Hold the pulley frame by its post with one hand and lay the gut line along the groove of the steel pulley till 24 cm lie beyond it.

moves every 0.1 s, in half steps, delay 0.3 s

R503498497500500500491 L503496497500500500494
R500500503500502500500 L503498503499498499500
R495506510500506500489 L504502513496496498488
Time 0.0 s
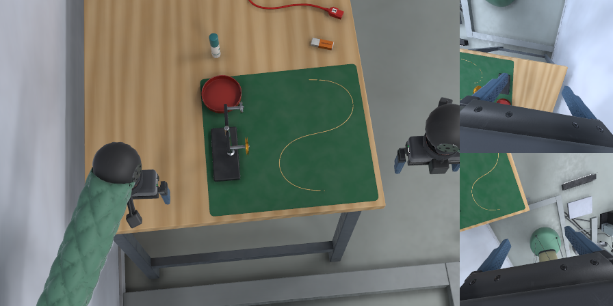C568 R580847375500600500600500503110e700810339 L428842357500600500400500497110e393818239

R488518522500510500500 L506512530493492496500e513486549
R478532537500516500491 L510524548488488493494e519486570
R472542549501522501500 L513536567481482488500
R469544551501524501491 L519542576479478487494
R469542551500524500500 L526546577478476485500
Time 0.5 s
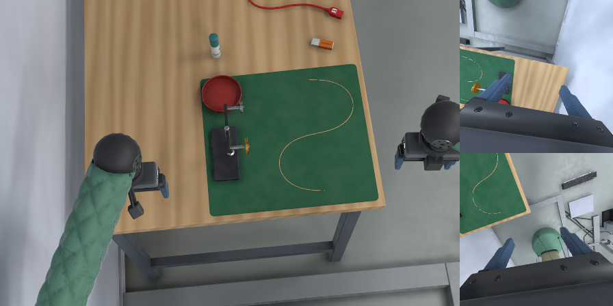C568 R578850379500600500600500497084e698811340 L428844362503600496400503492092e394816243

R469542549500524500491 L527550573478476485494
R469540549503524500500e447520522 L528548565479476487500e548486603
R469542551503524500492e444520522 L529546555479476487494e548494598
R467542553501524501500e440524524 L531542548478476485500e546506593
R469542551501524501491 L531542542478476485494e542518586
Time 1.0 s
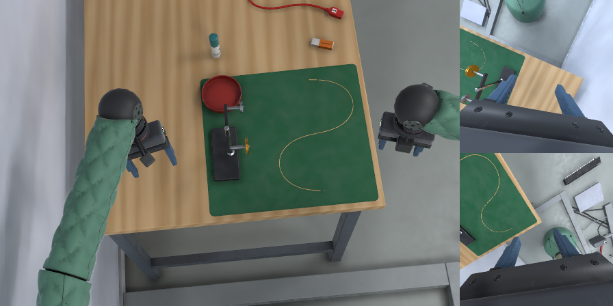C568 R569862394500600499597499475066e687816346 L433858383519595477405512471080e403810267

R469542551503524500500 L534540539478476485500e538534582
R469544551503524500491 L534540536478476485494e536552582
R469544551501524501500 L536544535478476485500
R469546551501526501491 L537546534476476484494
R472550549501526501500 L539544532478476485500
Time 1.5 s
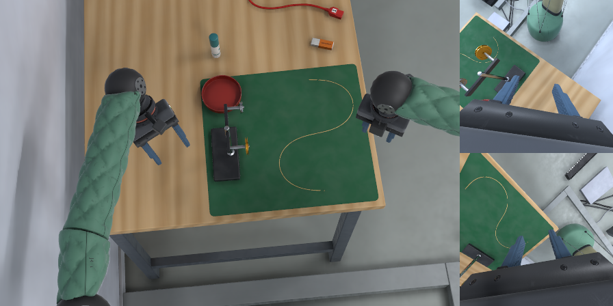C568 R560875408500600500589499454040e675820351 L441870396538585464416515447062e412812286

R473552544500526500492 L540548531478476485494e537568569
R476554539500524500500 L540546528478476485500e536572565
R478558537503524500491 L540548528478476485494e539570562
R479562533503526500500 L543546528478476485500e538580558
R482566528501526501500 L541548530478476485500e539590556
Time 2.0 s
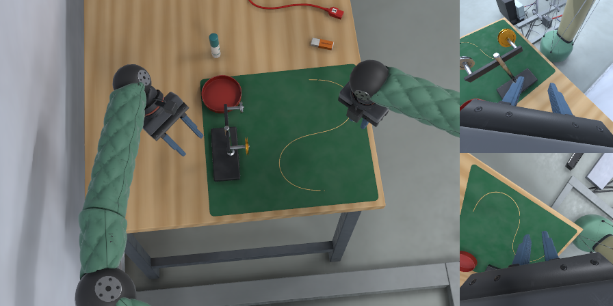C568 R551889422500600499575499434023e661829355 L451884406558569458433512427050e419824301

R485566525501524501500 L537546528478478485500e542586551
R489566521501522499500 L535538525482482487500e541576547
R492550515503518500500 L526526516486486491500e537566537
R496534507501512501500 L520516509492490494500e530554529
R499512501501506501500 L510504505496494496500
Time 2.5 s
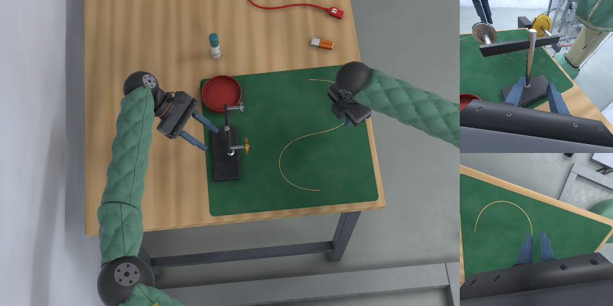C568 R546907431500600499558499418014e650838356 L461897414576551459451503413044e424842310

R501504499
L503496497
hold
hold
R500496497
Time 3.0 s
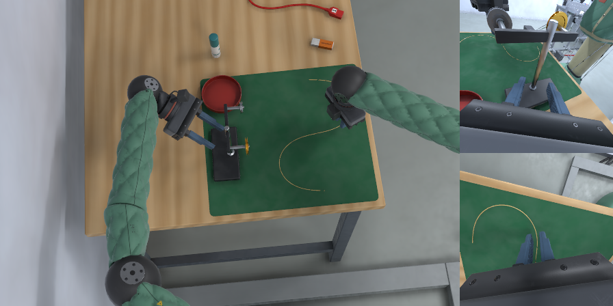C568 R545914433500600500551500414014e647843357 L464901417580545461456500410044e426850312

hold
R502492496 L504492496
L504490496
hold
R503496497
hold
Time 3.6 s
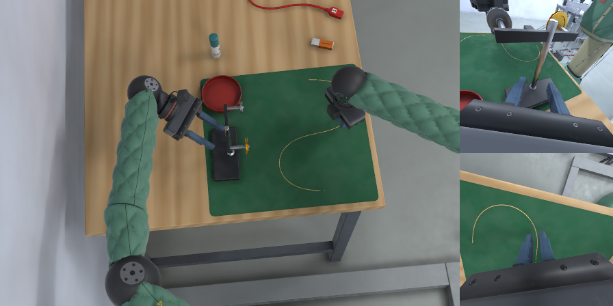C568 R544914433500600500551500414014e647843357 L464901417580545461456500410044e426850312

L502496496499500501493
R500502497500502500500 L506498495
R497510497 L512502492501500501487e517524515
R497518497500504500500 L522508488e511538509
R499522499 L532514484500498500500e507544504
R500520497500502500500 L539516483
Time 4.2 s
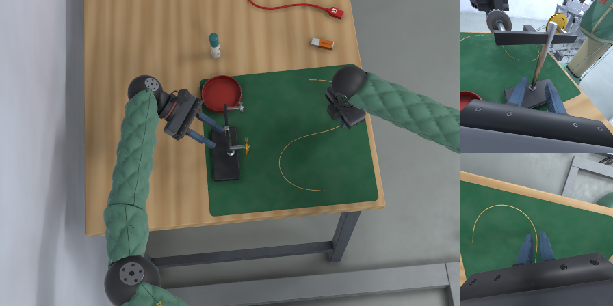C568 R544914433500600500551500414014e647843357 L465901416580545461456499410037e426850312

R501514499 L536516483
R503508497 L532510484
R503504497500500500500 L522506488
L512500492
L504498496
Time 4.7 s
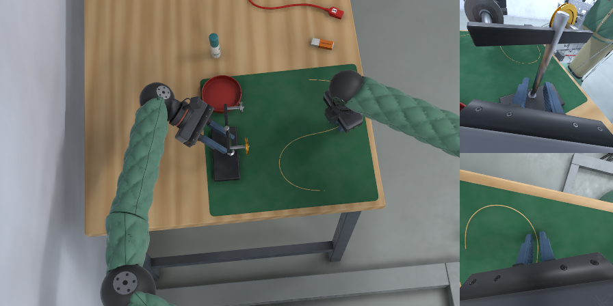C568 R544920433500600500549500413014e645846357 L472905413580546461457500410030e423855308

hold
L503496497500500500470
L503496497
hold
hold
hold
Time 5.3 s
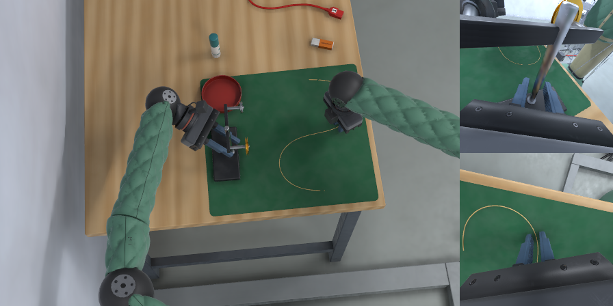C568 R544921433500600500549500413014e645847357 L475906412580546462457500410030e422856307

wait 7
R501498499
R503500497
R503500497
R501500499
R503496497
hold
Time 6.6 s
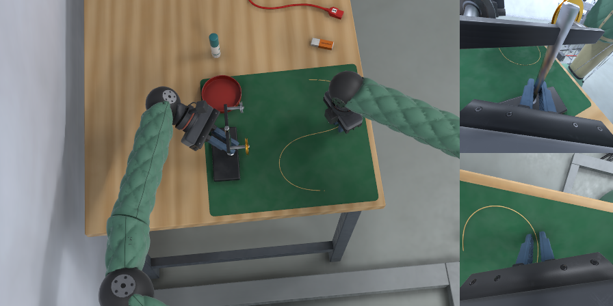C568 R544921433500600500549500413014e645847357 L475906412580545462457500410012e422856307

hold
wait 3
R501496499500500500497
R501496499500500500496
hold
R501496499500500500497
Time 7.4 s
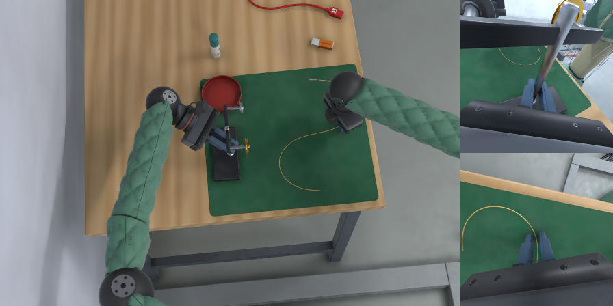C568 R544921433500600500549500413014e645847357 L475906412580546462457500410012e422856307

hold
R502498496500500500497
hold
hold
R501494499501498501500
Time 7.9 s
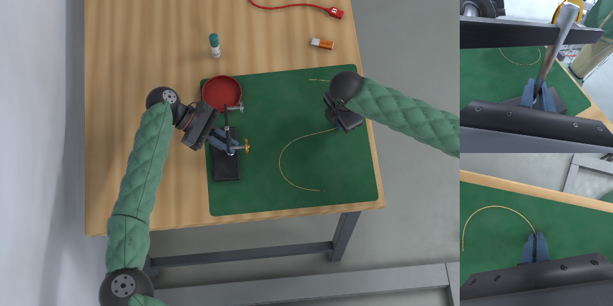C568 R544921433500600500549499413004e645847357 L475906412580545462457500410012e422856307

R499488499503496503500
R494478500503492506500
R489462502503484509500
R483448505505478511500
R476440506508474514500
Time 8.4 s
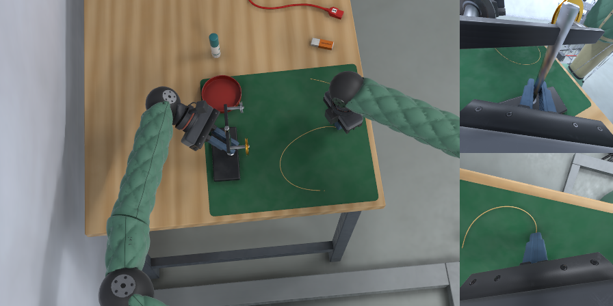C568 R544920433500600500550501414000e646847357 L475906412580545462457500410012e422856307

R470436506509470516500e483492499
R466436507509468516500
R462440509509470516500
R457442510509470519500
R454444510509468519500
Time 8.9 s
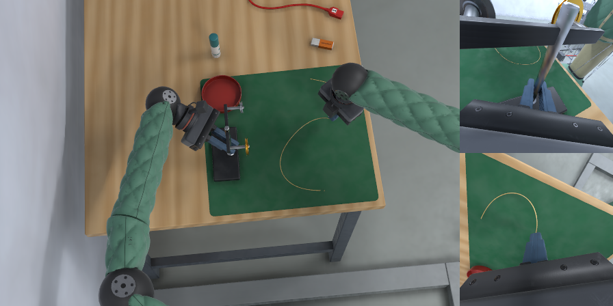C568 R538908435488599505567511426000e647843357 L475906412580545462457500410012e422856307

R454450510509468516500
R449452510509468516500e442508500
R446454510508470517500
R442454514509468519500
R439458514509468519500
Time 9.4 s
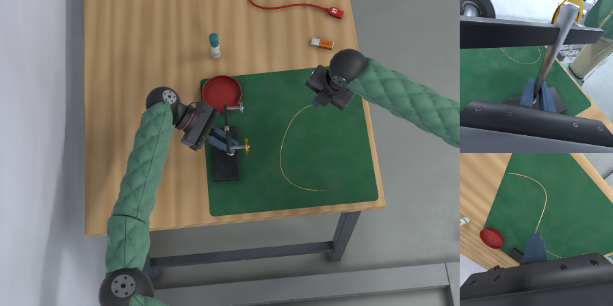C568 R526893438471596507582528451000e643842357 L475906412580545462457500410012e422856307

R437458512509470516500
R439458511509470516500
R442460508511470517500
R443462504511470517500e397502484
R441464492509472516500e397496481
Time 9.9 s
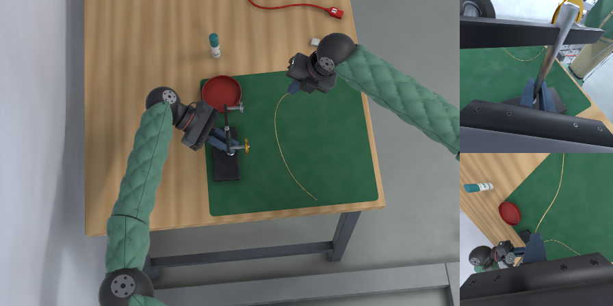C568 R509882442455589503587544478000e630843356 L475906412580545462457500410012e422856307

R441468475507482510500
R442476458504490507500
R449486446 L503496497
R456492448
R466500466500500500500
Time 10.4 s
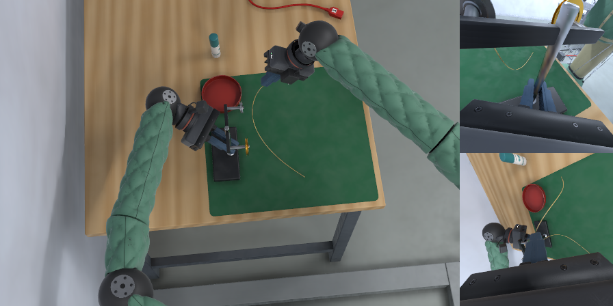C568 R492873441444583496583556504000e613842353 L475906412580545462457500410012e422856307

R474506484
R482510498
R491506503
R499502501
hold
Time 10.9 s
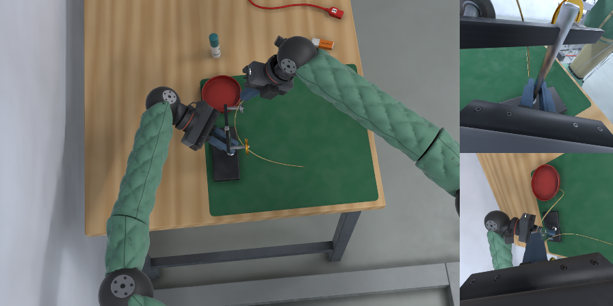C568 R481873432443582496582557506000e609843352 L475906412580545462457500410012e422856307

hold
hold
hold
hold
hold
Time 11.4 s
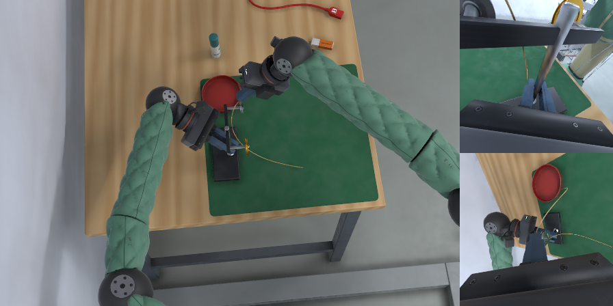C568 R479875433443582496582557506000e606844351 L475906412580545462457500410012e422856307

hold
R503494494503496500500
R502494496506492500500
R503496497510486502500
R502496496514480500500
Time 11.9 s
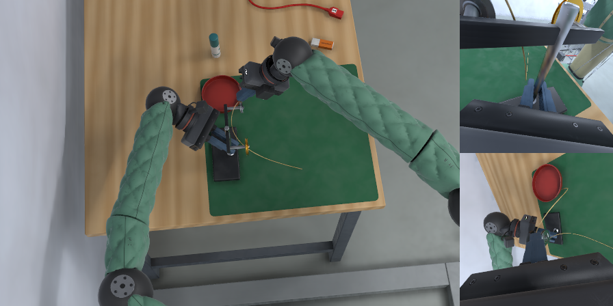C568 R479875433443582496582557506000e606844351 L475906412580545462457500410012e422856307

R503494494517476501500
R502492493521472502500e466502490
R503494494521472502500e465498492
R502494496521470502500
R503496494521470502500
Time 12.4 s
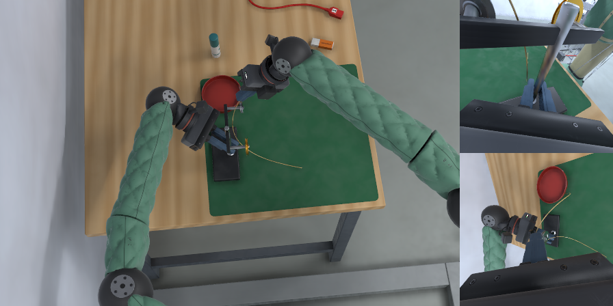C568 R479874433443582495579556524000e606844351 L475906412580545462457500410012e422856307

R503496494521470502500
R502494496521470502500
R500494494520472501500
R502494493518474502500
R503494494516478502500
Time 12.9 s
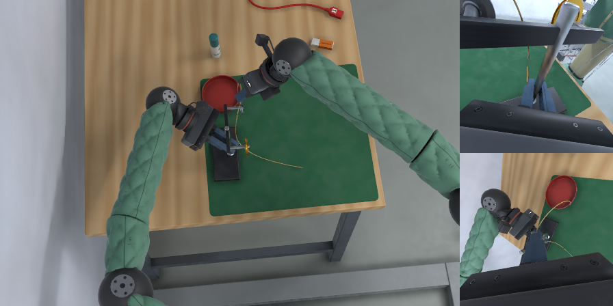C568 R479874432443582496567550555000e607844352 L475906412580545462457500410012e422856307

R504496496511484500500
R502496496508490500500
hold
hold
hold
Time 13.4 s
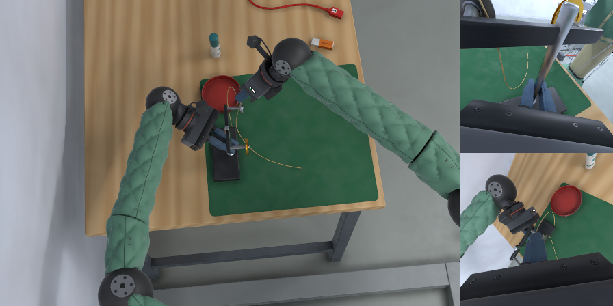C568 R479874432443582496552540575000e607845352 L475906412580545462457500410012e422856307

hold
hold
hold
hold
hold
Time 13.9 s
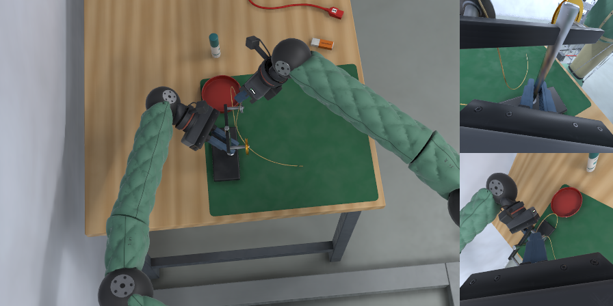C568 R478874432443582496550539577000e607845352 L475906412580545462457500410012e422856307

hold
hold
hold
hold
hold
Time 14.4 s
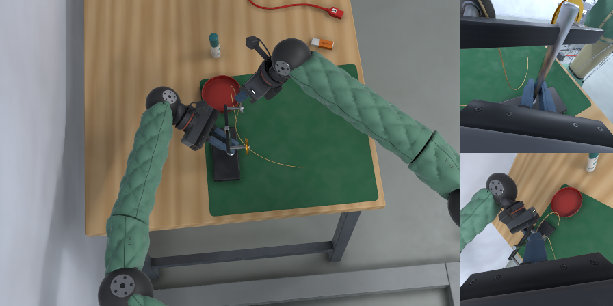C568 R478874432443582496550539577000e607845352 L475906412580546462457500410012e422856307

hold
hold
hold
hold
hold
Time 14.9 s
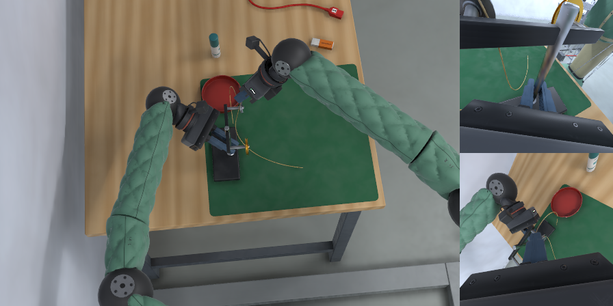C568 R478874432443582496550539577000e607845352 L475906412580546462457500410012e422856307

hold
hold
hold
hold
hold
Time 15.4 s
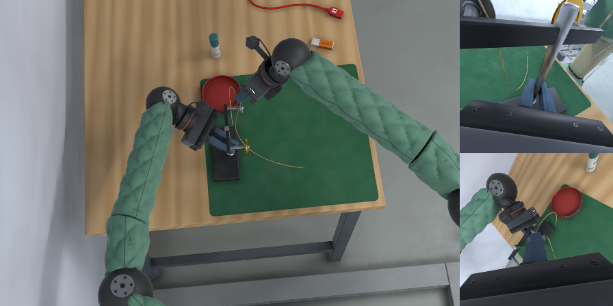C568 R478874432443582496550539577000e607845352 L475906412580546462457500410012e422856307

hold
hold
hold
hold
hold
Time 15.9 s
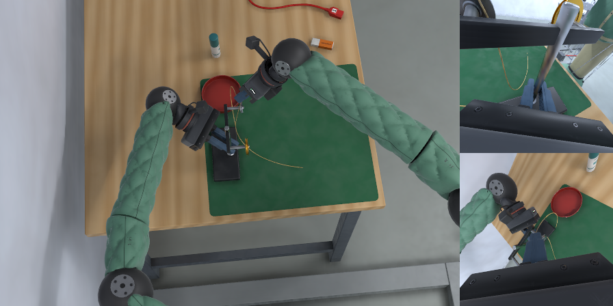C568 R478874432443582496550539577000e607845352 L475906412580546462457500410012e422856307

hold
hold
hold
hold
hold
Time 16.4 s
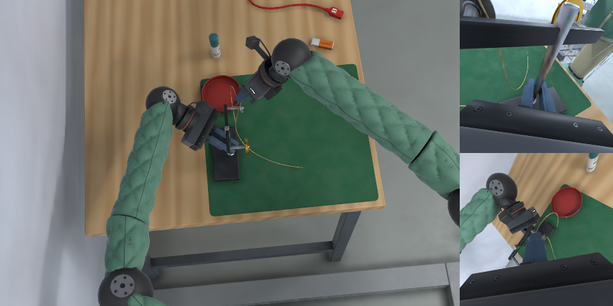C568 R478874432443582496550539577000e607845352 L475906412580546462457500410012e422856307

hold
hold
hold
hold
hold
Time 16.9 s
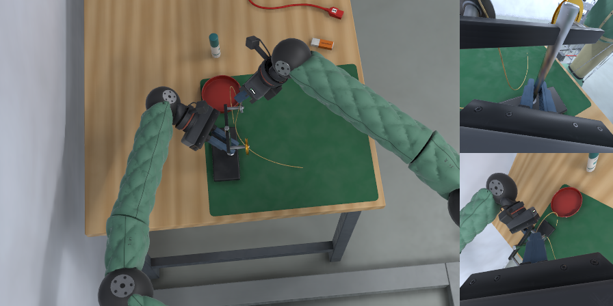C568 R478874432443582496550539577000e607845352 L475906412580546462457500410012e422856307

hold
hold
hold
hold
hold
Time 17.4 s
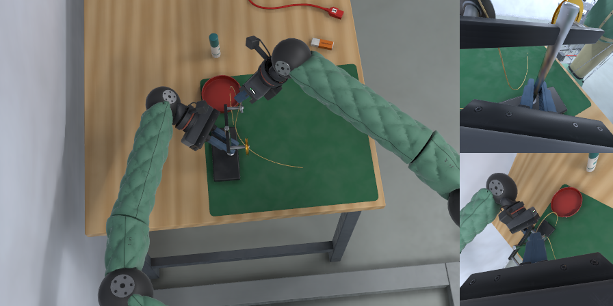C568 R478874432443582496550539577000e607845352 L475907412580546462457500410012e422856307

hold
R503492492
R505490487
R506488486
R509488486
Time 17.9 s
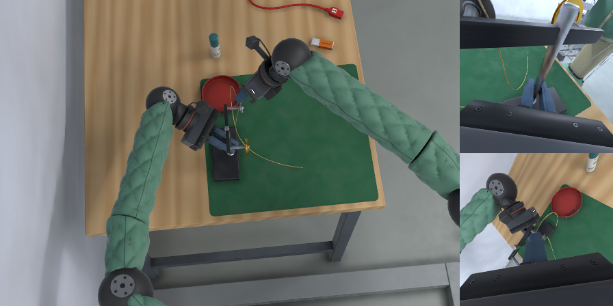C568 R478874432443582496550539577000e607845352 L475907412580546462457500410012e422856307

R510488488
R510492490
R506494492
hold
hold
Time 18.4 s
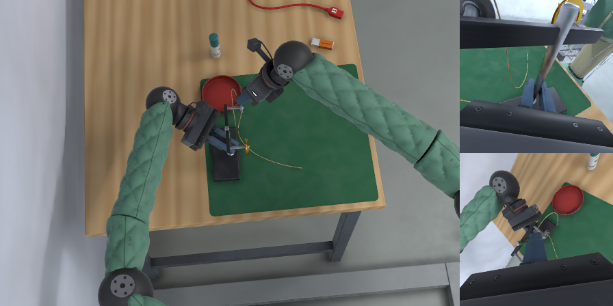C568 R480872429443582496551539577000e610845353 L475907412580546462457500410012e422856307

hold
hold
hold
hold
hold
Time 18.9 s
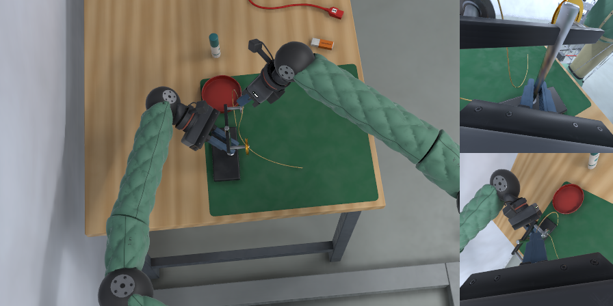C568 R480872428443582496550539577000e611845353 L475907412580546462457500410012e422856307

R504502496e473504492
R504510496e476506492
R504512499
R504510502
R503504506
R501498510
R498494510
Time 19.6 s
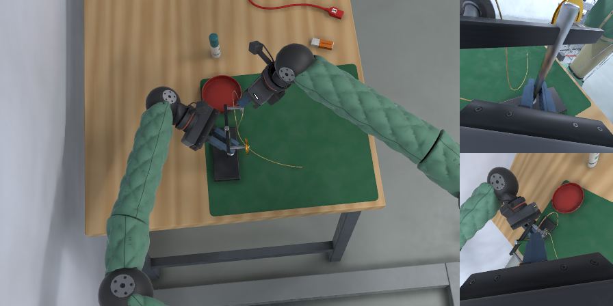C568 R480874428443582496550539577000e612845353 L475907412580546462457500410012e422856307

R498496510
R498498510
R500502511
R500502508
R500504506
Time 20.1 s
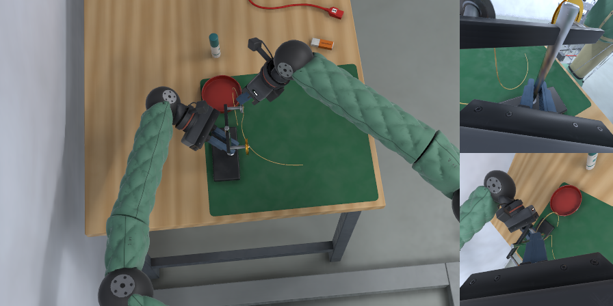C568 R479875432443582496550539577000e608845352 L475906412580546462457500410012e422856307

hold
hold
hold
R503496497
hold
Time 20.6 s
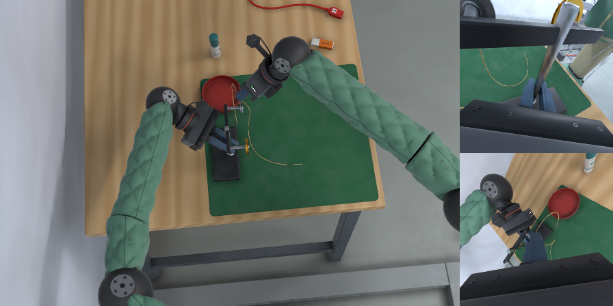C568 R479877434443582496550539577000e604845351 L475906412580546462457500410012e422856307

hold
hold
hold
R513496499499502499500
R525498504499506496500
R543502511497514491500
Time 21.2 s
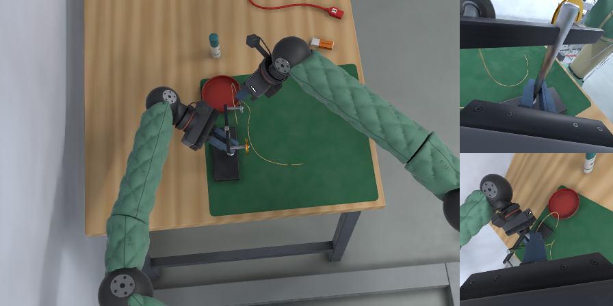C568 R479877435443582496550539577000e604845351 L475907412580546462457500410012e422856307

R562504516495520486500
R577508521494524481500
R586512524492526480500e504488502
R587520523492528480500e506490503
R583524521494528479500e500496500
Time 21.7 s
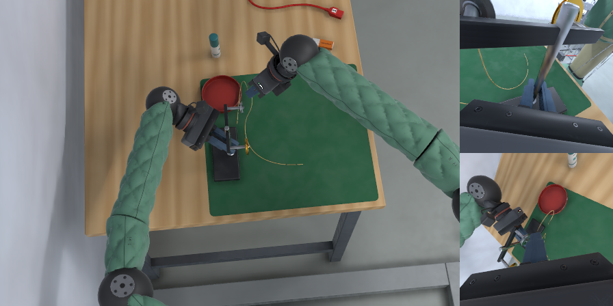C568 R487878437448586499560537571000e610845352 L475907412580546462457500410012e422856307

R579534520492530477500
R572542518492530477500 L502496496
R567550516492528477500
R565560513492528477500
R556566510494528479500
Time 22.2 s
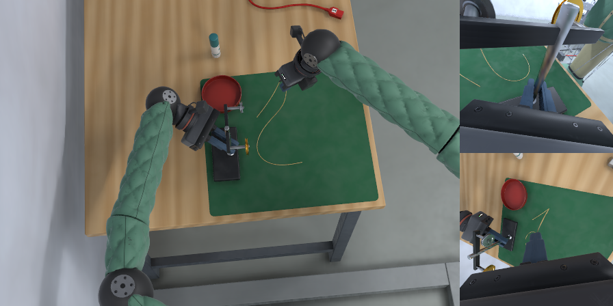C568 R508885444466594504582527550000e621841355 L475906412580545462457500410012e422856307

R553572510494530479500e446530493
R549568509494528479500 L503496497
R547562506494526481500
R538554503493520484500
R527542502496514487500
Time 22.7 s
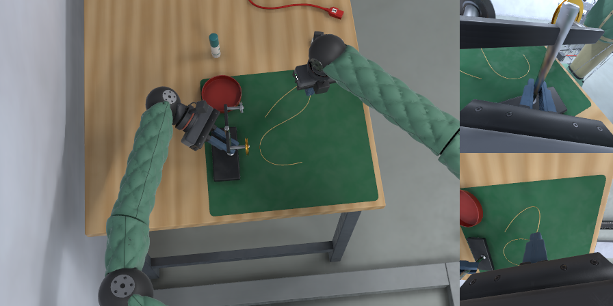C568 R524903449487599503597512524000e621845355 L475906412580546462457500410012e422856307

R511528498
R507522496500502500514
R507510496 L503496497
hold
hold
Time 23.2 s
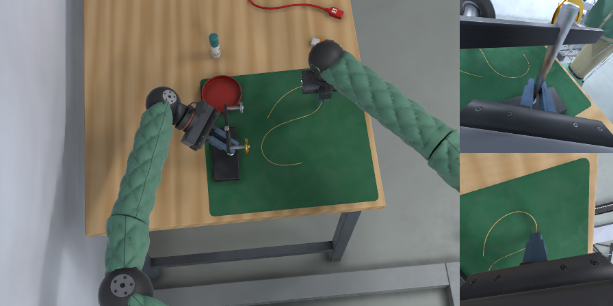C568 R532917451500600500600500508000e616851354 L475907412580546462457500410012e422856307

R502496496
R502496496
hold
hold
R504496496501504499500
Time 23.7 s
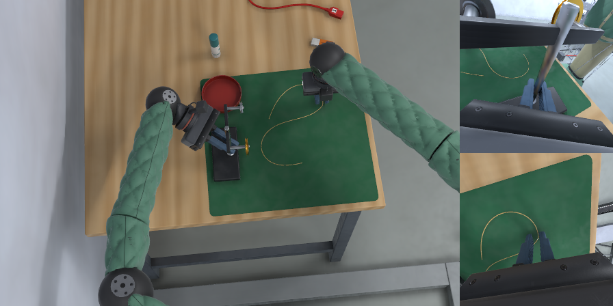C568 R533918451500600500600500507014e616852354 L475906412580546462457500410012e422856307

R503496494501508499500
R503496494500512500500
R504496493500520500500
R503498492500526500500
R503498492500530500500
R503498492500530500500e465508489
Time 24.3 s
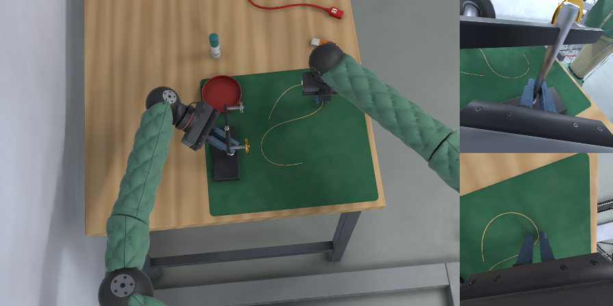C568 R533918451500600500600500502014e616852354 L475906412580546462457500410012e422856307

R504498493501528501500
R506498495501520501500
R504502493500512500500
R502506493
R502508496500502500500
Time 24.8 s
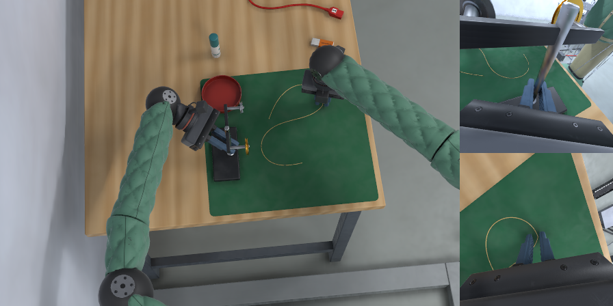C568 R533919450500600500597500476014e618852354 L475906412580546462457500410012e422857307

R502508496
R502504496
hold
hold
hold
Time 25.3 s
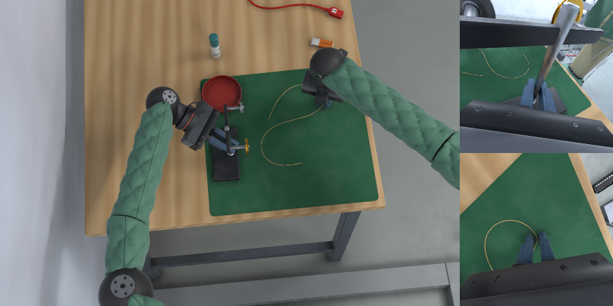C568 R533921449501600500595500470014e619853354 L475906412580546462457500410012e422856307

R503498494500500500497
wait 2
R502498496500500500497
hold
R503498497500500500497
hold
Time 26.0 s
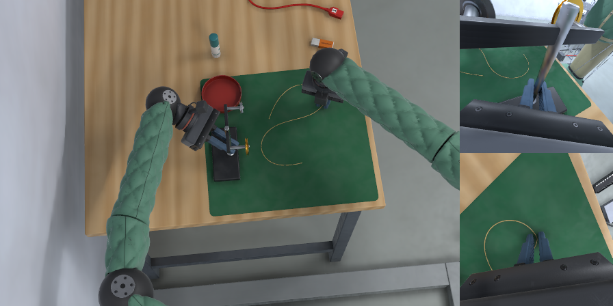C568 R533921449500600500595500470005e619853354 L475907412580546462457500410012e422856307

hold
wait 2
R500490497501496501500
R497478497503494506500
R490456495504488510500
R485438495504484513500
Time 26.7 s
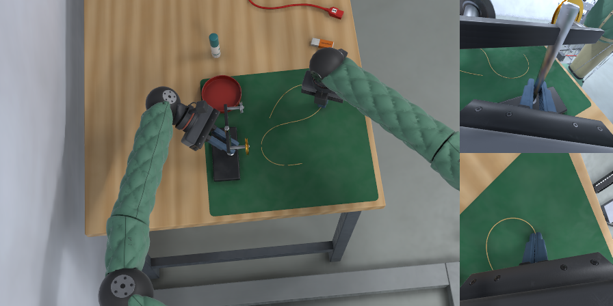C568 R533921449500600500595499470000e618853354 L475907412580546462457500410012e422856307

R476424495505478517500e482482498
R466416493505474520500e479478495
R456412492505474523500
R451420491505474523500
R442424491505472523500
